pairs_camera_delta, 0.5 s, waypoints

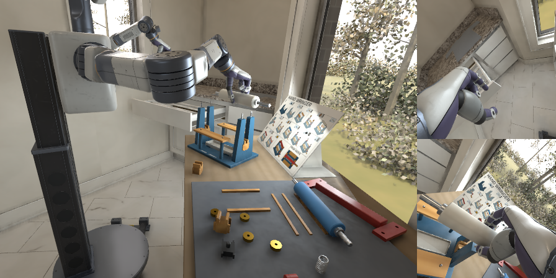R 117 -163 867, 11 90 43, 82 -33 47, 35, tips 15 21 124, 23 71 125, 6 71 125, -10 42 56, -22 42 51. L -265 -464 1319, -4 94 35, -76 19 -62, 25, tips 15 -19 124, 15 -75 125, 6 -43 74, -10 -41 66, -22 -39 60. Base. Camera 1258, 4 -94 -35

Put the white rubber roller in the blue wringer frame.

R: position x=-42 y=+10 z=+111 rotation rx=+0.5 ry=-7.8 rz=-3.0 grip=-15 thumb thumb_x=+3 thumb_y=+34 thumb_z=-12 index index_x=-2 index_y=-19 index_z=-5 middle middle_x=-1 middle_y=-18 middle_z=-6 ring ring_x=+0 ring_y=+0 ring_z=+0 little little_x=+1 little_y=-1 little_z=+1 | L: position x=-1 y=-1 z=+0 rotation rx=+0.0 ry=+0.0 rz=-0.1 grip=-1 thumb thumb_x=+0 thumb_y=+0 thumb_z=+0 index index_x=+0 index_y=+0 index_z=+0 middle middle_x=+0 middle_y=+0 middle_z=+0 ring ring_x=+0 ring_y=+0 ring_z=+0 little little_x=+0 little_y=+0 little_z=+0 | base forward=+0 left=+0 turn_left=+0.0
